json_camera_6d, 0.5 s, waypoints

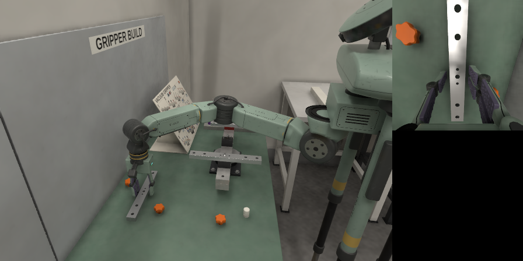R -195 221 947, 1 89 45, -99 -6 14, 47. Base. Camera 644, -1 -89 -45
{"arm": {"position": [-0.195, 0.221, 0.947], "rotation": [-0.148, 0.448, -0.882, -0.989, -0.058, 0.136], "gripper": 0.047}, "base": [0.000, 0.000, 0.000]}

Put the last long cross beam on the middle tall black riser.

{"arm": {"position": [-0.195, 0.221, 0.947], "rotation": [-0.148, 0.448, -0.882, -0.989, -0.058, 0.136], "gripper": 0.020}, "base": [0.000, 0.000, 0.000]}
